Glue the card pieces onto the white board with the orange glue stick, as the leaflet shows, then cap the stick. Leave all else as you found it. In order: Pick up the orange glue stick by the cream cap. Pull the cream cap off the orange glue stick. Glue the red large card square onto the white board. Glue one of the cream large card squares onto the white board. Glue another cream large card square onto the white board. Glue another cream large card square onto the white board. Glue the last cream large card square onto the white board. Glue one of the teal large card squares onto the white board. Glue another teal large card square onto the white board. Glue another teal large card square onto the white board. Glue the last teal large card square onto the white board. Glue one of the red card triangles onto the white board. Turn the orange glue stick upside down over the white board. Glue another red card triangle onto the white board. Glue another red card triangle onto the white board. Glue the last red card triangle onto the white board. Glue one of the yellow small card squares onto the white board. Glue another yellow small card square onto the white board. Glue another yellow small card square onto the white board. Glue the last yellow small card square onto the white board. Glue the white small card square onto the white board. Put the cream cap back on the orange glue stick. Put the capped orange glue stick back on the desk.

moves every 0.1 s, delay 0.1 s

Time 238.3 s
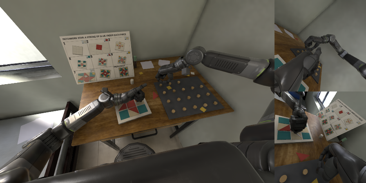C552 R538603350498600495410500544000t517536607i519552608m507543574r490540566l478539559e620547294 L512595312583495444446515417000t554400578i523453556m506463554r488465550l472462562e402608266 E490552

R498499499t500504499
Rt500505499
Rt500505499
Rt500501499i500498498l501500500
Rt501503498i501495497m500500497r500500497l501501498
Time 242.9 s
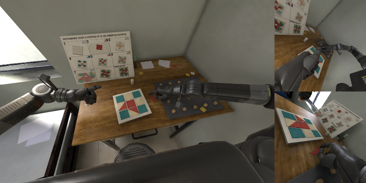C552 R534623333486598510419483556000t532578595i529610622m505541564r490537559l478538554e627553283 L454590305580517443446480418000t554400578i523453556m506463554r488465550l472462562e367573243 E490552

R496499490500493500500
R497499490500492500500
R498500490500492500500
R499500490500493500500
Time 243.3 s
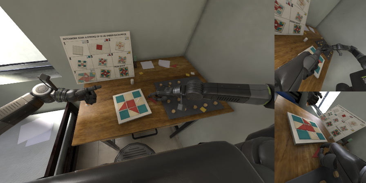C552 R532623329485598509413483547000t532578595i529610622m505541564r490537559l478538554e628553283 L454590305580517443446480418000t554400578i523453556m506463554r488465550l472462562e367573243 E490552

R501499489499493500500e501496498
R502499489499492500500e502495497
R503499490500492500500e503495496
R504500490500493500500
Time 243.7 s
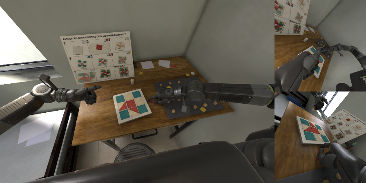C552 R533623324484599506409483537000t532578595i529610622m505541564r490537559l478538554e628551281 L454590305580517443446480418000t554400578i523453556m506463554r488465550l472462562e367573243 E490552

R504496493500494500500
R502488497
R499484501499503500500
R496486504497510499500
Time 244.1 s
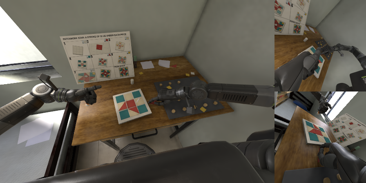C552 R534620322484598506407483532000t532578595i529610622m505541564r490537559l478538554e629550279 L454590305580517443446480418000t554400578i523453556m506463554r488465550l472462562e367573243 E490552

R494490505496515498500
R493492507495518498500
R492493508495520498500
R491493510496520498500
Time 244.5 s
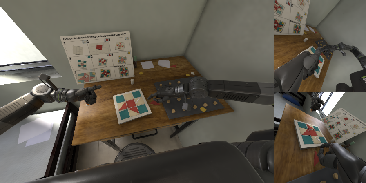C552 R532616324487599503415487551000t532578595i529610622m505541564r490537559l478538554e628550283 L454590305580517443446480418000t554400578i523453556m506463554r488465550l472462562e367573243 E490552

R490493511496520497500
R489493511496520497500
R489494511496521497500
R489494511497520497500e481497528
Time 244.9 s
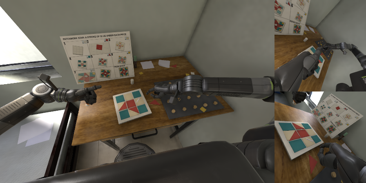C552 R528614328491600500430493571000t532578595i529610622m505541564r490537559l478538554e624550289 L454590305580517443446480418000t554400578i523453556m506463554r488465550l472462562e367573243 E490552

R489493512497519497500e479494528
R488492513498517497500
R490493510498513498500
R495496505
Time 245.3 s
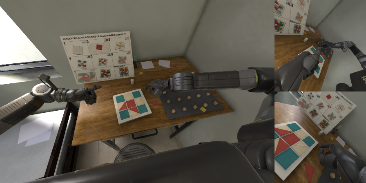C552 R524611333495600498453499588000t532578595i529610622m505541564r490537559l478538554e614548302 L454590305580517443446480418000t554400578i523453556m506463554r488465550l472462562e367573243 E490552

hold
hold
hold
hold
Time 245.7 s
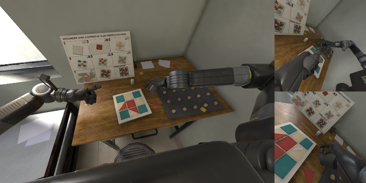C552 R523611334495600497456500590000t532578595i529610622m505541564r490537559l478538554e614548303 L454590305580517443446480418000t554400578i523453556m506463554r488465550l472462562e367573243 E490552

hold
R501500500 L500499500
L501500501
hold
hold
